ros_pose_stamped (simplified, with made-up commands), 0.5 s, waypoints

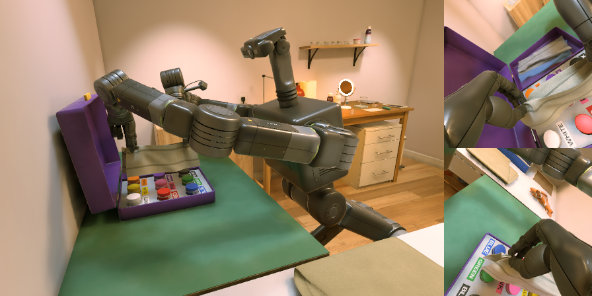R 409 -80 198, 0 0 -100, 0 100 0, 0, tips 16 34 124, 24 47 125, 5 45 124, -10 43 56, -22 42 51. L 587 -86 198, 0 0 -100, -1 100 0, 0, tips 17 -39 123, 24 -54 125, 7 -55 125, -10 -43 56, -22 -42 51. Base. Camera 541 753 440, -27 -91 -31, -95 30 -4
right_pose: {position: {x: 0.4090, y: -0.0798, z: 0.1975}, orientation: {x: 0.002, y: -1.000, z: -0.002, w: 0.002}}
right_gripper: {position: 0.0000}
right_thumb: {thumb_x: 0.0160, thumb_y: 0.0339, thumb_z: 0.1239}
right_index: {index_x: 0.0242, index_y: 0.0472, index_z: 0.1247}
right_middle: {middle_x: 0.0050, middle_y: 0.0445, middle_z: 0.1242}
right_ring: {ring_x: -0.0102, ring_y: 0.0428, ring_z: 0.0558}
right_little: {little_x: -0.0219, little_y: 0.0417, little_z: 0.0509}
left_pose: {position: {x: 0.5867, y: -0.0860, z: 0.1983}, orientation: {x: -0.004, y: 1.000, z: -0.002, w: 0.002}}
left_gripper: {position: 0.0002}
left_thumb: {thumb_x: 0.0173, thumb_y: -0.0393, thumb_z: 0.1231}
left_index: {index_x: 0.0240, index_y: -0.0543, index_z: 0.1251}
left_middle: {middle_x: 0.0068, middle_y: -0.0547, middle_z: 0.1247}
left_ring: {ring_x: -0.0098, ring_y: -0.0431, ring_z: 0.0563}
left_little: {little_x: -0.0218, little_y: -0.0416, little_z: 0.0511}
base: {forward: 0.0000, left: 0.0000, turn_left: 0.000}

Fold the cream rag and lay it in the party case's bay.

right_pose: {position: {x: 0.4089, y: -0.0779, z: 0.1977}, orientation: {x: 0.002, y: -1.000, z: 0.000, w: 0.002}}
right_thumb: {thumb_x: 0.0178, thumb_y: 0.0559, thumb_z: 0.1158}
right_index: {index_x: 0.0197, index_y: 0.0361, index_z: 0.1200}
right_middle: {middle_x: 0.0050, middle_y: 0.0361, middle_z: 0.1191}
right_ring: {ring_x: -0.0103, ring_y: 0.0429, ring_z: 0.0555}
right_little: {little_x: -0.0213, little_y: 0.0414, little_z: 0.0514}
left_pose: {position: {x: 0.5869, y: -0.0840, z: 0.1985}, orientation: {x: -0.004, y: 1.000, z: -0.004, w: 0.002}}
left_gripper: {position: 0.0000}
left_thumb: {thumb_x: 0.0173, thumb_y: -0.0585, thumb_z: 0.1150}
left_index: {index_x: 0.0216, index_y: -0.0444, index_z: 0.1209}
left_middle: {middle_x: 0.0057, middle_y: -0.0455, middle_z: 0.1204}
left_ring: {ring_x: -0.0099, ring_y: -0.0433, ring_z: 0.0562}
left_little: {little_x: -0.0215, little_y: -0.0416, little_z: 0.0510}
base: {forward: -0.0001, left: -0.0391, turn_left: 0.000}
